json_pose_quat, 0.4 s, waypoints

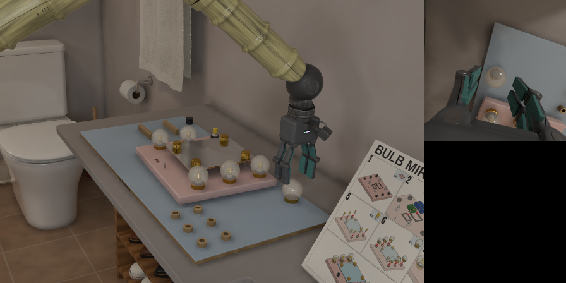R 819 -600 91, 0 0 -100, -98 18 0, 66. Camera -125 -1363 652, 61 70 -38, 76 -65 4
{"arm": {"position": [0.819, -0.600, 0.091], "rotation": [0.001, -0.640, 0.768, 0.000], "gripper": 0.066}}

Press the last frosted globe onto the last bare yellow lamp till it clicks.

{"arm": {"position": [0.819, -0.600, 0.051]}}
